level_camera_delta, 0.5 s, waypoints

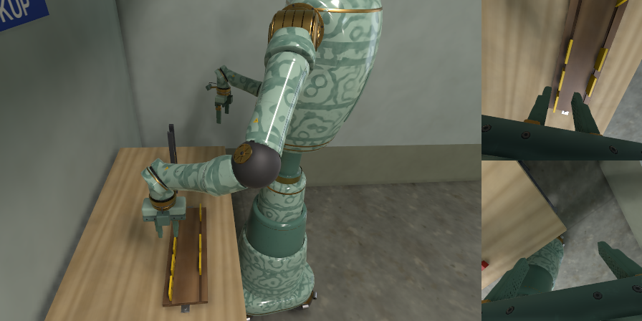R -58 628 1275, 0 100 0, 28 0 96, 110. L -179 649 541, 0 100 0, 99 0 11, 33. Base. Camera 1574, 3 58 82, 100 -5 0

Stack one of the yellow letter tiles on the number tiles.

R500500500 L514575413500500500500 B500500500
